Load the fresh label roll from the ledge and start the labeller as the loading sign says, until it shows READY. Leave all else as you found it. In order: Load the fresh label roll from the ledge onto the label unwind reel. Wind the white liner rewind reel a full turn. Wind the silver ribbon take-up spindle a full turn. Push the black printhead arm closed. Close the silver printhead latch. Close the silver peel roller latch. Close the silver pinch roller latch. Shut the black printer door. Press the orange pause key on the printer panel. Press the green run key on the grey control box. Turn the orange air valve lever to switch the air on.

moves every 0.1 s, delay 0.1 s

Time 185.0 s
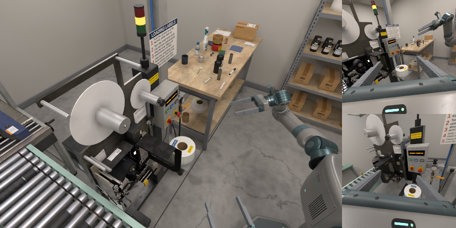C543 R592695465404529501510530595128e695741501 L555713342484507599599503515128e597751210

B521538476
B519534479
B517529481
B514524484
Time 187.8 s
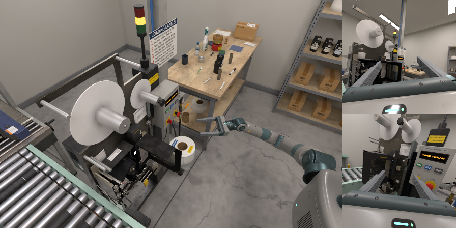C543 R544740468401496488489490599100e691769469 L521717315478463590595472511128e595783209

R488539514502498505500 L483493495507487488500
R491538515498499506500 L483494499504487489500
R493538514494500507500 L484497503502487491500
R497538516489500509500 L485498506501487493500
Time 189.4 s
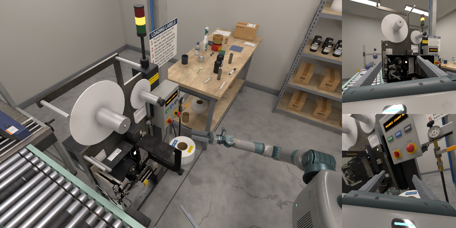C543 R540775488402493520515547587100e690779461 L499728334439479576579494561128e566746201

R498518510495506483500e492419560 L485515524485494510500
R497518511496506479500e483421552 L484516525484495510500
R498519512497505477500e478427542 L483517525484495510500
R499520510497505475500e476436532 L484517525483495509500
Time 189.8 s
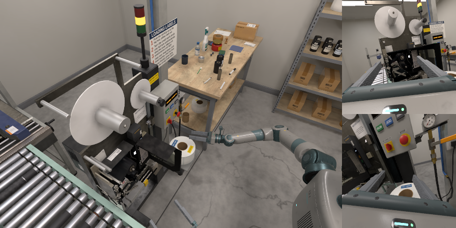C543 R538781492405516527531546583100e686754479 L493734343436485576574514565128e559744208

R500519510498504475500 L484516525484494509500
R500519507497503474500 L485515525484494510500
R500518507497502474500 L484516525484494510500
R500517506497502474500 L484516525483495509500
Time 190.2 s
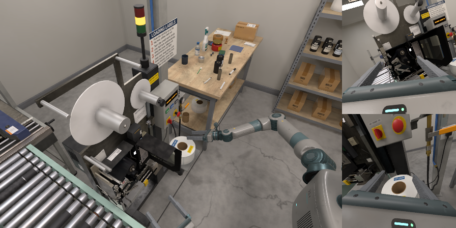C543 R538787495414542530546537581100e678737485 L488740352433492573567535566128e551741217

R501516505497501475500 L484515525483495509500
R501515504497501475500 L484515525483495509500
R502515504497500475500 L484515525484494509500
R502515504497500474500 L484515525483494509500
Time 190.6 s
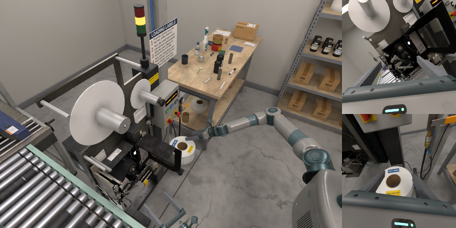C543 R538793498430565529556524579100e669729487 L482745360429498570558553561128e544738228

R503516504496500475500 L484516525483494509500
R504516504496500475500 L485515525483494509500
R505517504496500475500 L485514524484495509500
R505515503496499475500 L485514523484495508500
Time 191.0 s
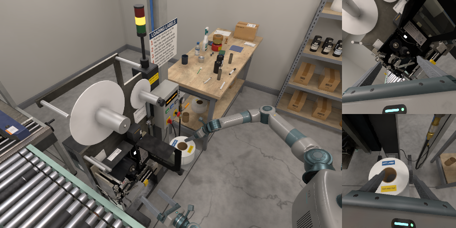C543 R539799500452584526561511578100e657726486 L476750369424503565548570553128e539735240

R505514503495499477500 L485513522484495508500
R505511502496499481500 L488511518486495507500
R504508501497500485500 L491508513490496505500
R503504500498500491500 L496503507494498503500
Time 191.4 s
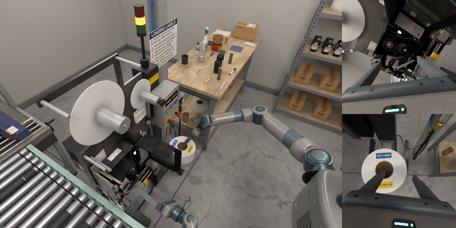C543 R540803501471593521562501579100e645725483 L472754375421506561540581543128e536733250

L499501503
hold
R501498499 L501499499
hold
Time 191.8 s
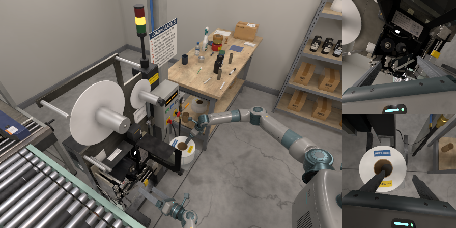C543 R541803501473594521562501579100e643725482 L472755376420507560539582542128e535732252

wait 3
R501497498 L501498498
R502497498
L501498498
hold
